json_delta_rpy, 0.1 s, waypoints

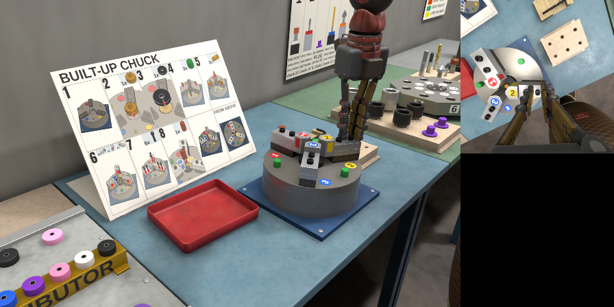R 435 146 151, 0 0 -100, -23 -97 0, 17. Camera -93 780 507, 75 -47 -47, -53 -85 1

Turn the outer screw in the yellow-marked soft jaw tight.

{"arm": {"position": {"x": -0.7, "y": -0.8, "z": -0.3}, "rotation": {"roll": -0.1, "pitch": -0.1, "yaw": -2.7}, "grip": 0.07}}
